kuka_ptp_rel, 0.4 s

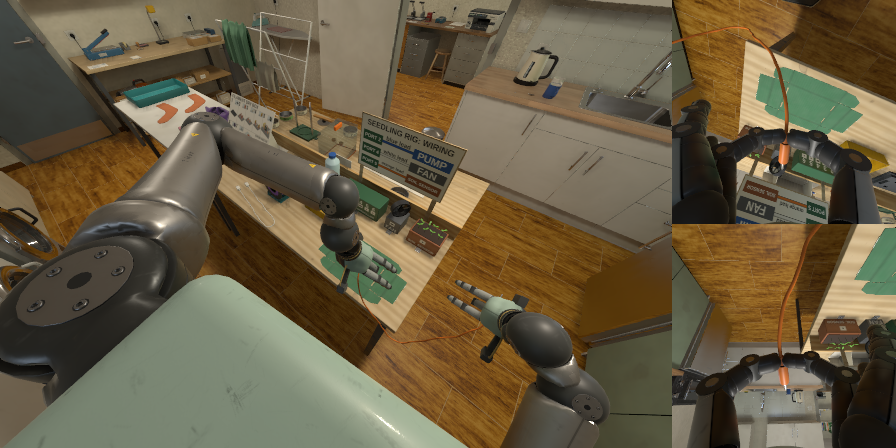R joints -5 -2 3 132 -56 -93 -36, 487 -189 260, 57 -5 -82, 5 100 -3, 1, tips 0 -13 129, 23 93 136, 0 6 131, -23 93 136. L joints 84 47 -100 135 -73 -29 92, 414 147 261, 29 -15 -95, -10 98 -18, 0, tips 0 12 129, 23 -86 141, 0 -6 131, -23 -86 141. Torso joints 915. Base. Camera 118 46 836, 53 34 -78, 53 -85 0

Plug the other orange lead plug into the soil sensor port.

R: PTP_REL {A1 -0.01, A2 -0.02, A3 0.06, A4 -0.01, A5 0.01, A6 0.04, A7 -0.06}
R: GRIP(0.0)
L: PTP_REL {A1 0.01, A2 -0.06, A3 0.00, A4 -0.02, A5 -0.03, A6 0.00, A7 0.06}
L: GRIP(0.0)
SET_base({forward -4.1, left 33.7, turn_left -2.13})
